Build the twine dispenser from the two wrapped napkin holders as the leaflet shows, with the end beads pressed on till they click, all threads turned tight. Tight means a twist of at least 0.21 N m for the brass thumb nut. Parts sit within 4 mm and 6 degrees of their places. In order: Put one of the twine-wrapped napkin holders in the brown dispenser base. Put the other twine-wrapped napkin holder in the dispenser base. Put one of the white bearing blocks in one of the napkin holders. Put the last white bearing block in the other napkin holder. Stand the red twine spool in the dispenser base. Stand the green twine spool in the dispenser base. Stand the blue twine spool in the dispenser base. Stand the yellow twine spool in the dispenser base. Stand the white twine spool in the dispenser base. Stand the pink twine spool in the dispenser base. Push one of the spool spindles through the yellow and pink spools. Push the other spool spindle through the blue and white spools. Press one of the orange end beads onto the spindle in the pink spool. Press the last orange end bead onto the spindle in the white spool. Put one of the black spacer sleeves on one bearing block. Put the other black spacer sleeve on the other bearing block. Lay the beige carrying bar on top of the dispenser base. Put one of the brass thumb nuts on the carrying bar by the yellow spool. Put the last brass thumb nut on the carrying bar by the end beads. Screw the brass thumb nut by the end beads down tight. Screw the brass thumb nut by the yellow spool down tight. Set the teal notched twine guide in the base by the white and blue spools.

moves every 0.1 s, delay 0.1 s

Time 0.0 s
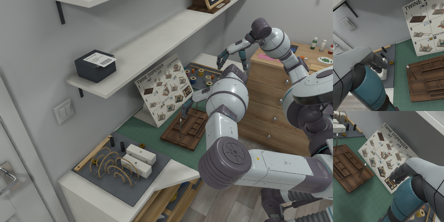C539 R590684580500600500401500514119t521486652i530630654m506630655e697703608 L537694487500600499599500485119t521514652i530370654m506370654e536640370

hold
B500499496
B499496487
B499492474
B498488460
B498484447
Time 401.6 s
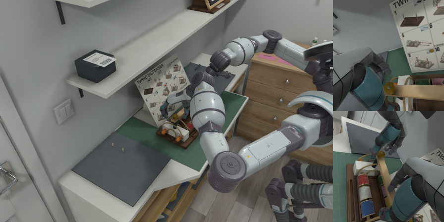C539 R540716543498600499404498471027t521525653i522591655m509554593e653667626 L509716513497600500599503488070t522486653i534395655m509397654e548684396

Lt500491500i500510500m500511500
Lt500492500i500511500m500505500
Lt500499500i500505500m500505500
Lt500498500i500504500
Lt500501500i500501500m500501500
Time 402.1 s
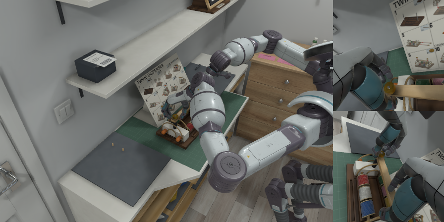C539 R540716543498600499404498471027t521525653i522591655m509554593e653667626 L509716513497600500599503488042t522473653i534411654m509410654e548684396

Lt500496500i500503500m500501500
Lt500499500i500501500
Lt500498500
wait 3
L499502501t500497500i500503500m500503500
Lt500498500i500501500m500501500
Lt501490498i499505499m500505499
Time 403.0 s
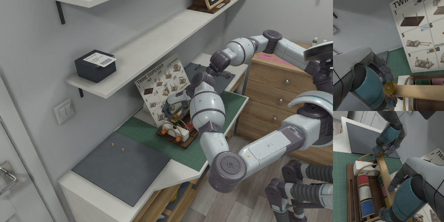C539 R540716543498600499404498471027t521525653i522591655m509554593e653667626 L509716513497600500599503488035t522470653i534414654m509414654e548684396

L499501500t500498500i500502500m500502500
Lt499497500i500505500m500505500
Lt499504501i500507501m500507501
Lt500501500m500503500
Lt501489498i500503499m500504498
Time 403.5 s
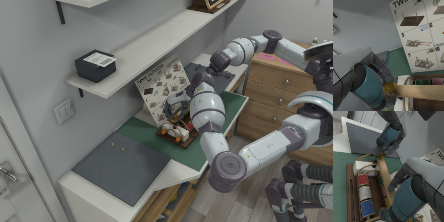C539 R540716543498600499404498471027t521525653i522591655m509554593e653667626 L509717513497600500599503489025t521467653i533421655m509421655e548684396

Lt502479495i499507497m500507497
Lt502475493i498510496m499510496
Lt502479494i499509497m499508497
L498501500500501500500t501485496i499507498m500506498
L498501500500508500500t502483495i499508497m500507497
L498501500500514500500t502480494i499509497m500508497
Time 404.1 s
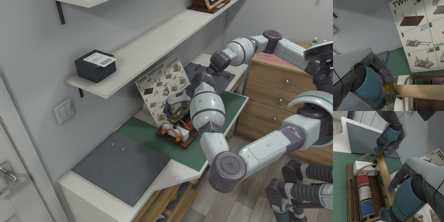C539 R540716543498600499404498471027t521525653i522591655m509554593e653667626 L509717513497600500599503488020t521463653i534422654m509422654e548684396

L499500500500518500500t502477492i499510496m499509496
L499500500500519500500
L499500501501520500500t500478493m500507497
L498500500501519500500
L498500500501519500500
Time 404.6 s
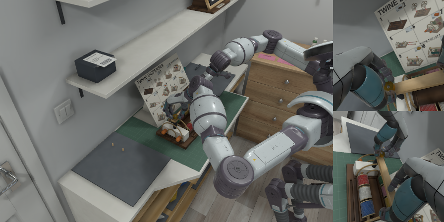C539 R540716543498600499404498471027t521525653i522591655m509554593e653667626 L509717513497600500592502461018t524462652i534421654m508424653e553682389

L498500501501520500500
L498500501501520500500
L498500501501520500500t496479493
L498500501501519500500
L498500501501518500500
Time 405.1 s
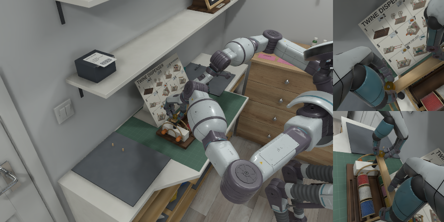C539 R540716543498600499404498471027t521525653i522591655m509554593e653667626 L509717513498600501574503433018t525461652i534422654m508425653e558680383

L499500501501512500500
hold
L499500502
Lt494480493
hold
L499500502500505500500
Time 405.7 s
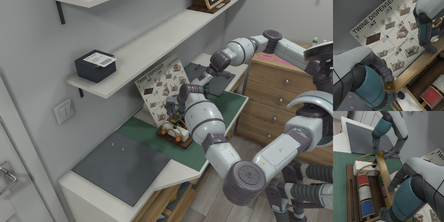C539 R540716543498600499404498471027t521525653i522590655m509554593e653667626 L508717513498600502563503422017t525461652i534421654m508425653e559679382

L499500501500511500500
L500500501500516500500
L500500501500517500500
L499500500500518500500t494480493
L500500500501518500500
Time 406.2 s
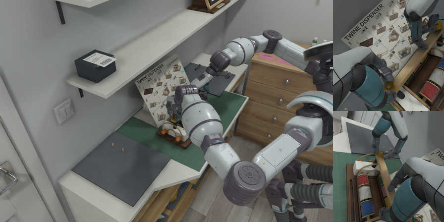C539 R540716543498600499404498471027t521525653i522590655m509554593e653667626 L508717512498600502546503411017t524461652i534421654m508425653e559679381

L500500500501514500500
hold
L500500501500503499500
hold
hold
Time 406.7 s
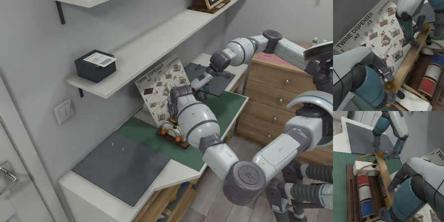C539 R540716543498600499404498471027t521525653i522590655m509554593e653667626 L508717512499600503532503405017t523460652i534421654m508425653e559679382

Ri501496500 Lt495485495i498509498m500504498
Lt498495498i499503499m500501499
Lt500501500i500500499m500499500
Li501500500
Ri501497500 Lt500501500i500499500m500499500
Lm500499500
L500500500t499502500i500497500m500497500
Lt499506500i500495500m501492500
Lt498507501m501491501
Lm501493501
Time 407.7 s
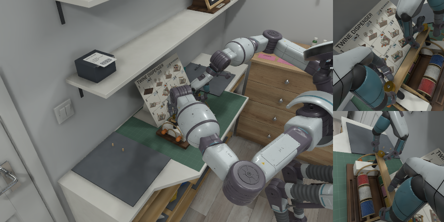C539 R540716543498600499404498471027t521525653i522591655m509554593e653667626 L508717512500600504531503405027t523465652i535416654m508419653e559680382

Li499500501m501498501
hold
hold
R499498502e498492497 L500489500
R497488504501499497500t500499500i500498500 L503479502499501500500t499501500i500499500m500499500
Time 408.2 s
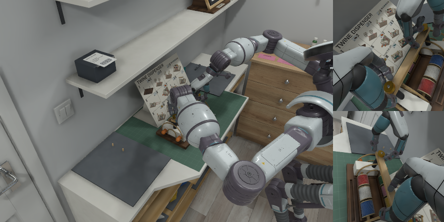C539 R540716543498600499404498471027t521525653i522591655m509554593e653667626 L509717512500600503531503405036t522470653i534414655m509413654e559680382

R496482507501497498500t500498500i499500500 L515481511498506500500t499504500i500495500m500496500
R498483508500494499500t500498500i499504500 L528494520497511500500
R500489511500489500500 L532506523497512500500t500503500
R502495513500484500500i500503500 L527512519497510499500
R503499513500481500500 L515515511
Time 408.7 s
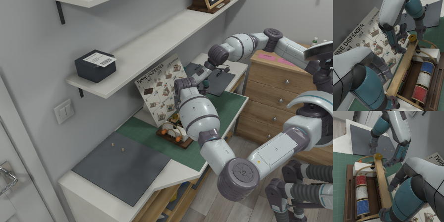C539 R539709547500600500407500463029t521523653i522592655m509554593e654665626 L517712518499600500520501402044t521474653i534409655m509410654e555681387

R503500513500480499500 L505515503
R503500512500481499500e502514503 L500513499
R503500512500481499500e498513500 L500510499
R503500513500481500500e498513500 L500508500500501500500
R503502513500481499500
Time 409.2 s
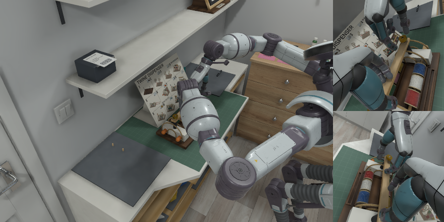C539 R541708553500600500424500435030t521523653i522593655m509554593e655672627 L521717521500600500515500401045t521474653i533409655m509410654e554682388

R502501514500481499500
R502501513500481499500 L500507499498500500500
R502503512500483499500 Li501499500
R502507510500487499500
R500514506500492499500e498507498
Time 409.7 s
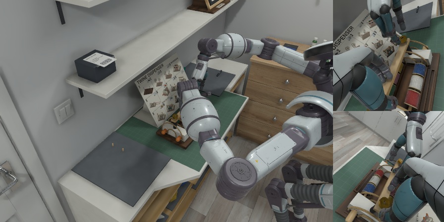C539 R543709559500600500449500414030t521523653i522593655m509554593e653679626 L521717521500600501515501401044t521474653i533409654m509410654e554682387

R500518503 Li501500501
R500514501
hold
hold
hold
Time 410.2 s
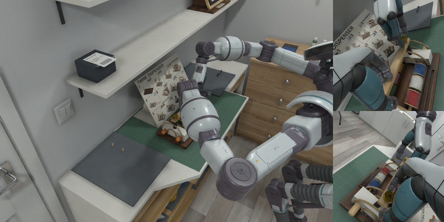C539 R543715561500600500456500410030t521523653i522593655m509554593e652683626 L521717521500600501515501401045t521475653i534409654m509410654e554682387

hold
hold
R498501501
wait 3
R497501508
R495501516
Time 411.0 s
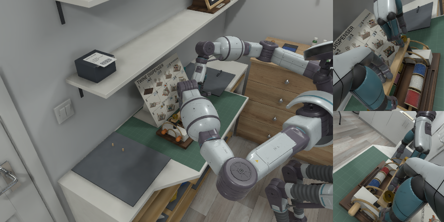C539 R543715561501600500456500410030t521523653i522593655m509554593e652683626 L521717521500600501515501401045t521475653i534409655m509410654e554682387

R495501519
R497501517
R500501515i500496499
R503500514i500494499
R508500513i501492499
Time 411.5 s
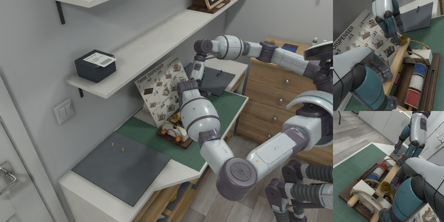C539 R541715568500600499455500410033t521523653i521598655m509554593e653684626 L521717521500600501515501401045t521475653i534409655m509410654e555682387

R511500510i501491500
R515501506i501490500e514499510
R515501501
R515501496
R512501492i500501500 Li501498501
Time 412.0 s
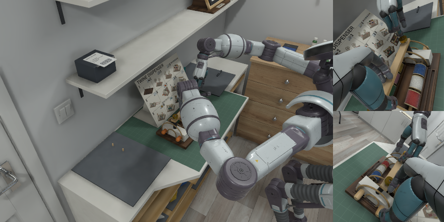C539 R547715573500600500455500411028t521523653i522588654m509554593e658683630 L521717521500600501515501401044t521475653i534410655m509410654e554682387

R509501489i499503500
R505501488i499505500
R501501487i499506500
R497501486500500500500i499507500
R493501487i499509501
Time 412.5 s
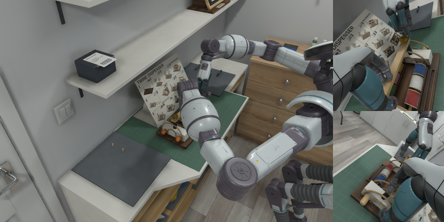C539 R551715568500600500455500410027t521523653i522587654m509554593e660684632 L521717521500600501515501401044t521475653i534410655m509410654e555682387

R489501489i498511501e490495493
R485501492i498510501
R483501496i497509500 Li501499500
R483501502
R485501506
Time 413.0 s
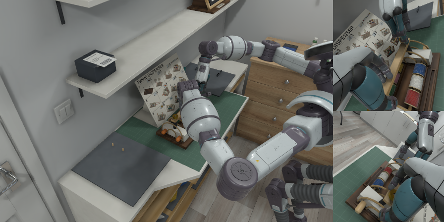C539 R547715563500600500456500410032t521523653i521598655m509554593e655683628 L521717521500600501515501401045t521475653i534409655m509410654e555681387

R488500509i500497500
R491500511i500495500
R495500513i501493500
R499501514i501494500
R503501514i501493500
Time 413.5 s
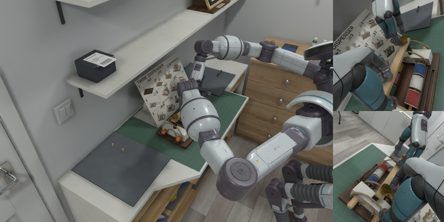C539 R541714567500600499455500410033t521523653i521598655m509554593e652683626 L521717521500600501515501401045t521475653i534409654m509410654e555681387

R507501513i501492500
R511501511i501491500e511498509
R514501507i501490499
R515501502
R515501497 Li500499501
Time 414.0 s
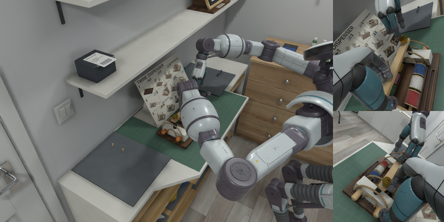C539 R545714573500600500455500411029t521523653i522590655m509554593e657683630 L521717521500600501515501401044t521475653i534410654m509410654e554682387

R513501493i500501500
R510501490i499503501
R505501489i499505501
R502501487i499506501
R497501486i499508500 Li501499500
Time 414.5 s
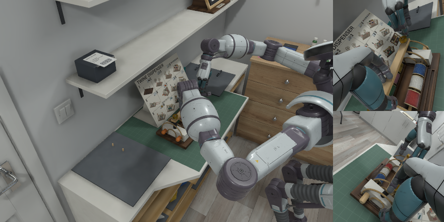C539 R551714569500600500455500411027t521523653i522587654m509554593e661684632 L521717521500600501515501401044t521475653i533410655m509410654e555682387

R493501486i499508500e491496494
R489501488i498509500e490495493
R486501491i498510501
R484501496
R483501501i498505500
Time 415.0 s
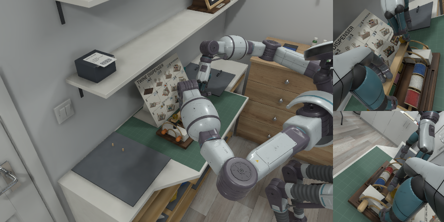C539 R549715563500600500456500410031t521523653i522594655m509554593e657683629 L521717521500600501515501401045t521475653i533409654m509410654e554682387

R485501505i498501500 Li501500501
R487500508i499498500 Li501500501
R491500511i500495500
R494501513i501494499
R498501514i501494499
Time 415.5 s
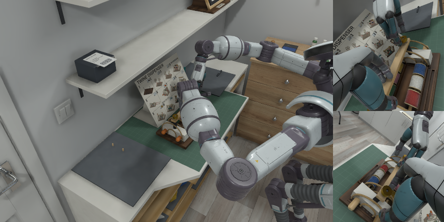C539 R542714565500600500456500410033t521523653i521598655m509554593e652683626 L521717521500600501515501401045t521475653i534409655m509410654e554682387

R502501515i501493499
R506501513i501492500
R510501511i501491500e510497508
R514500507
R516500503i501492499
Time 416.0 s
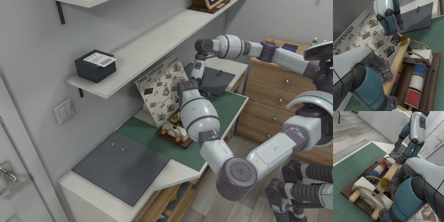C539 R543715572500600500455500411032t521523653i521596655m509554593e655684628 L521717521500600501515501401044t521475653i534410655m509410654e555682387

R515501497
R513502494
R510501490i500502500
R507501489i499503501
R503501487i499505501
